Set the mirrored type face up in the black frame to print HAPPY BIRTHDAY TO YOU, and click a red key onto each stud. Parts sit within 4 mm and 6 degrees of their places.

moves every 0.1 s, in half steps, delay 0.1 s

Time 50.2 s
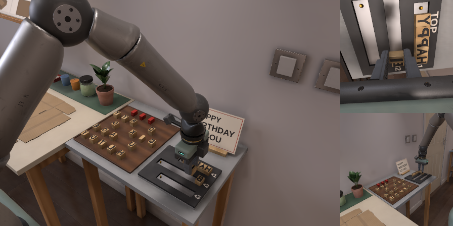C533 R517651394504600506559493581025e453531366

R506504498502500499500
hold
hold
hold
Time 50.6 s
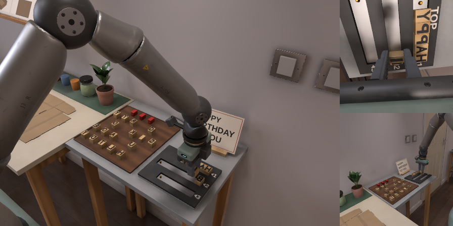C533 R518651394505600507559492581025e453531366

hold
R500516500
R501530497
R502528496
R501518494
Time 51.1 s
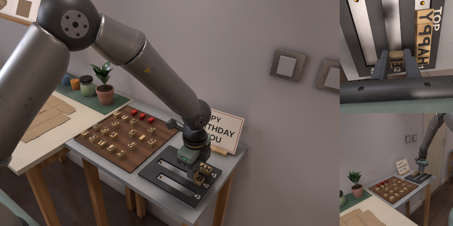C533 R518655394504600506559492581025e456533367

R501514497493500504500
R501512502487500509513
R501508502490500507500
hold
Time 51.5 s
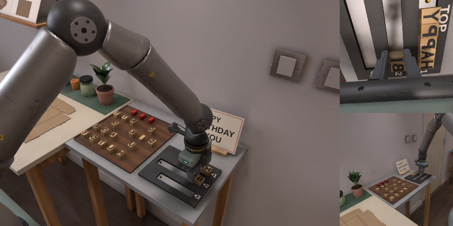C533 R518658394500600500559499581038e457537371

hold
R500498500
R500482500
R496468505
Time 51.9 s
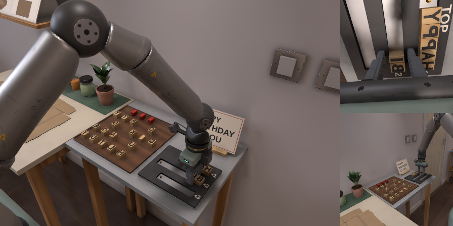C533 R518658393500600500559500581038e456536370

R481464526
R465470549498502501500
R452480566
R443492575500502500500
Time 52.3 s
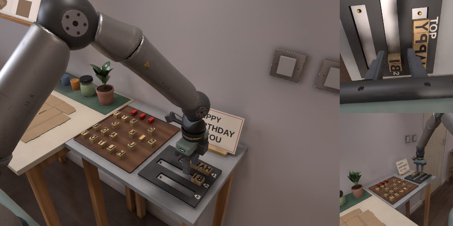C533 R513651401500600500559500580038e449533373

R441498578500504500500
R441500581
R441502581
R441502578500502500500
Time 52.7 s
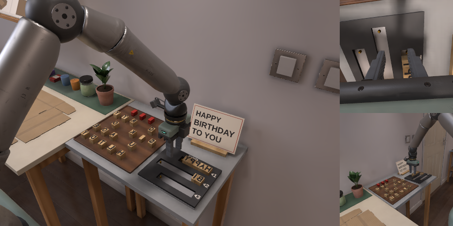C533 R500650419500600500561500579038e441533381

R441500578
R441500578500502500500e472510527
R441500578
R442500580501502502500
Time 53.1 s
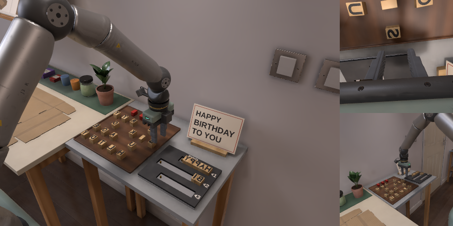C533 R486650436500600499562500578038e435536388

R441500581501504502500
R441500578
R441502578
R443504577502502499500
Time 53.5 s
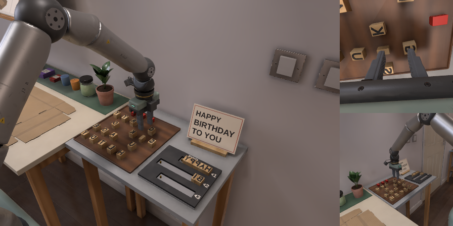C533 R475650452500600499564501577038e430539394

R451510565
R463512550500502500500
R477514531
R489514516
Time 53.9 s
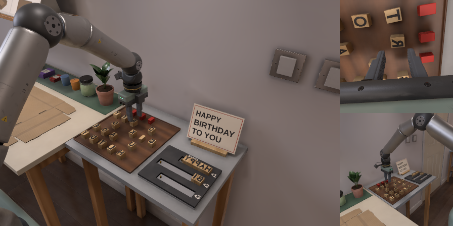C533 R464652467500600499565501576038e424546402

hold
hold
R500500500
hold
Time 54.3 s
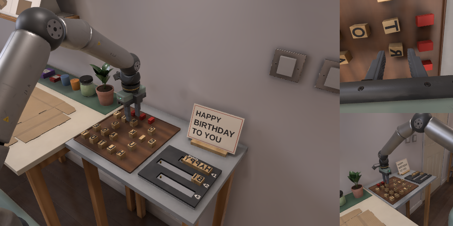C533 R463654468500600500565500576038e424547403

R500502500
R500512500
R500524500
R500526500
R499520498
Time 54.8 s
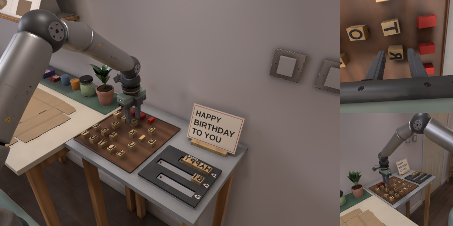C533 R463658468500600500565501576038e424549404

R500512500
hold
hold
R497500499500500500462
